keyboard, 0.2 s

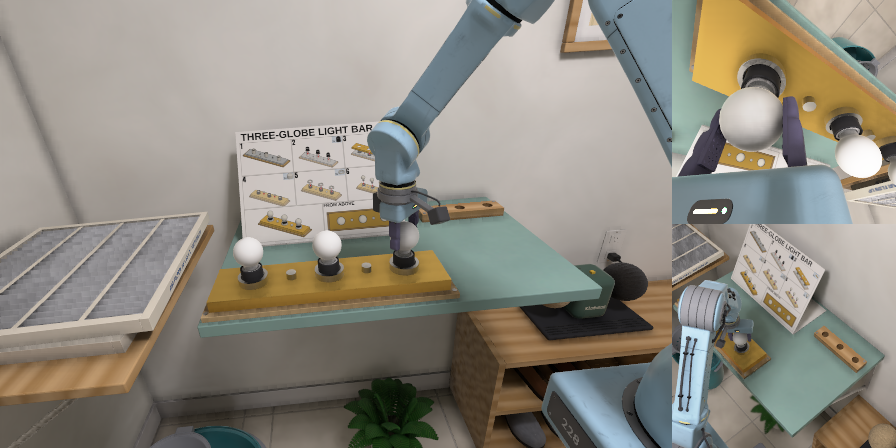R 95 324 579, 0 100 0, -65 0 -76, 54. Camera 432, -3 43 90, 100 6 0

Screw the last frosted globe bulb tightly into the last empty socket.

> a7 w9 e24 x9
